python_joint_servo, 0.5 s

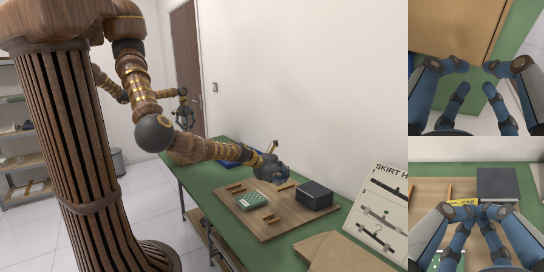R joints -56 -61 53 104 -1 -25 -162, 471 -714 162, 72 -34 -60, -69 -45 -56, 0, tips 0 -10 178, 9 2 178, 1 8 178, -11 0 178. L joints 34 53 -77 76 47 -91 -14, 771 195 198, 6 5 -100, -63 77 0, 38, tips 0 29 178, 29 0 179, 0 -29 179, -29 0 179. Torso joints 539. Base. Camera -478 -1097 710, 71 63 -32, 64 -76 -8
right.servo_j([-0.983, -1.073, 0.929, 1.819, -0.016, -0.436, -2.823])
right.gripper.move(0.000)
right.move_thumb(0.000, -0.010, 0.178)
right.move_index(0.009, 0.002, 0.178)
right.move_middle(0.001, 0.008, 0.178)
right.move_ring(-0.011, 0.000, 0.178)
left.servo_j([0.590, 0.920, -1.338, 1.332, 0.815, -1.588, -0.237])
left.gripper.move(0.038)
left.move_thumb(0.000, 0.029, 0.178)
left.move_index(0.029, 0.000, 0.179)
left.move_middle(0.000, -0.029, 0.179)
left.move_ring(-0.029, 0.000, 0.179)
torso.move(0.539)
base.move(0.000, 0.000, 0.000)

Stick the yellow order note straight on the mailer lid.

right.servo_j([-0.956, -0.970, 0.820, 2.015, -0.182, -0.678, -2.773])
right.move_thumb(0.002, 0.007, 0.167)
right.move_index(-0.011, -0.004, 0.165)
right.move_middle(-0.002, -0.012, 0.165)
right.move_ring(0.011, 0.003, 0.163)
left.servo_j([0.589, 0.921, -1.337, 1.334, 0.815, -1.589, -0.235])
left.gripper.move(0.031)
left.move_thumb(0.000, 0.025, 0.177)
left.move_index(0.023, 0.000, 0.176)
left.move_middle(0.000, -0.022, 0.177)
left.move_ring(-0.024, 0.000, 0.177)
